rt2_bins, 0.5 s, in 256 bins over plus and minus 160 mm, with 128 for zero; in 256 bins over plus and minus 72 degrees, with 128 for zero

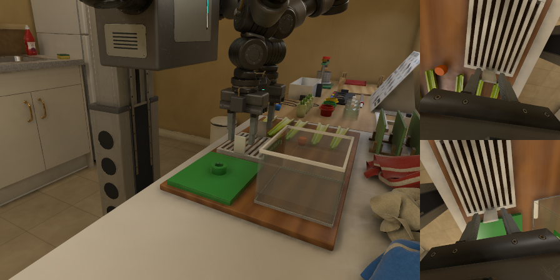R 306 -65 69, 0 0 -100, 99 -11 0, 46. L 321 81 69, 0 0 -100, -99 10 0, 39. Base. Camera 501 -726 318, -37 86 -35, 91 40 3

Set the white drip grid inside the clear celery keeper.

0 128 128 130 128 128 128 194 128 128 130 128 128 128 195 128 128 128
